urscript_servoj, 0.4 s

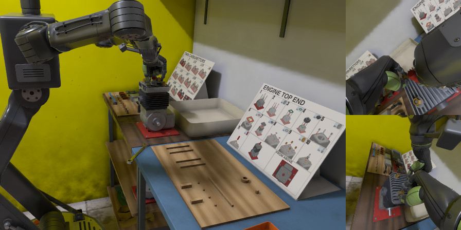R joints 113 40 -120 113 98 -23 7, 453 -34 241, 4 17 -98, 46 87 17, 1, tips 15 35 124, 16 58 125, 7 43 72, -10 40 64, -21 39 58. L joints 80 29 -77 108 47 -82 69, 522 38 237, 5 -6 -100, -99 13 -6, 1, tips 16 -35 124, 16 -59 126, 6 -43 74, -10 -40 65, -21 -39 59. Torso joints 467. Base. Camera 102 -1226 559, 34 87 -35, 94 -35 4
servoj([1.9701, 0.6955, -2.1025, 1.9702, 1.7104, -0.3985, 0.1256]) # right
rq_move(253) # right
set_thumb([0.015, 0.035, 0.124]) # right
set_index([0.016, 0.058, 0.125]) # right
set_middle([0.007, 0.043, 0.072]) # right
set_ring([-0.010, 0.040, 0.064]) # right
set_little([-0.021, 0.039, 0.058]) # right
servoj([1.3900, 0.5065, -1.3504, 1.8773, 0.8157, -1.4356, 1.2120]) # left
rq_move(252) # left
set_thumb([0.016, -0.035, 0.124]) # left
set_index([0.016, -0.059, 0.126]) # left
set_middle([0.006, -0.043, 0.074]) # left
set_ring([-0.010, -0.040, 0.065]) # left
set_little([-0.021, -0.039, 0.059]) # left
set_torso([0.467])
set_base([0.000, 0.000, 0.0000])

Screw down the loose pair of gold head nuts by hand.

servoj([2.0184, 0.6508, -2.1194, 2.0839, 1.1221, -0.5458, 0.9742]) # right
rq_move(255) # right
set_thumb([0.016, 0.046, 0.120]) # right
set_index([0.018, 0.044, 0.121]) # right
set_middle([0.007, 0.044, 0.068]) # right
set_ring([-0.010, 0.041, 0.059]) # right
set_little([-0.021, 0.040, 0.054]) # right
servoj([1.3739, 0.5873, -1.3264, 1.8544, 0.9663, -1.2071, 0.8492]) # left
rq_move(254) # left
set_thumb([0.015, -0.046, 0.121]) # left
set_index([0.019, -0.043, 0.121]) # left
set_middle([0.006, -0.043, 0.068]) # left
set_ring([-0.010, -0.040, 0.061]) # left
set_little([-0.020, -0.039, 0.055]) # left
set_torso([0.468])
